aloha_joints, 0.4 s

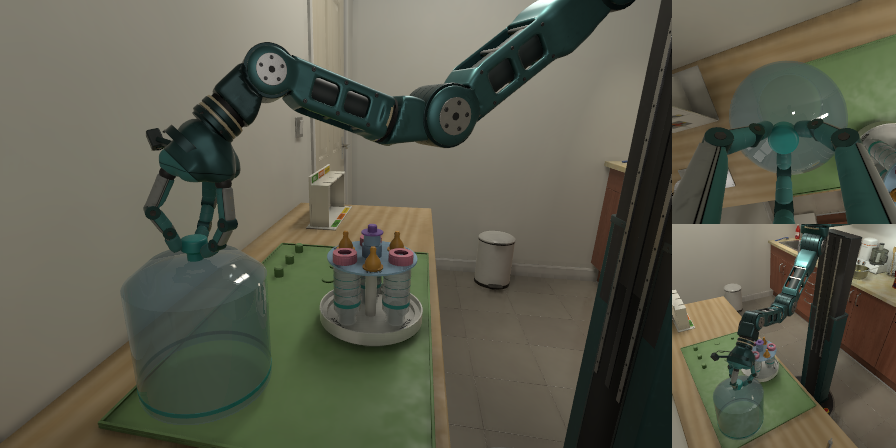R joints -27 48 62 6 -60 164, 664 291 245, 20 2 -98, -75 -64 -17, 29, tips 0 -23 152, 20 11 152, -20 12 152. Torso joints 836. Base. Camera 398 749 421, 14 -94 -30, -99 -15 -1
[-0.468, 0.832, 1.089, 0.107, -1.050, 2.859, 0.20, 0.000, -0.023, 0.152, 0.020, 0.011, 0.152, -0.020, 0.012, 0.152, 0.836, 0.000, 0.000, 0.000]

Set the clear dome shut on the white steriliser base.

[-0.466, 0.837, 1.077, 0.109, -1.044, 2.856, 0.10, 0.000, -0.009, 0.146, 0.001, 0.000, 0.143, -0.004, 0.002, 0.143, 0.836, -0.091, 0.000, 0.000]
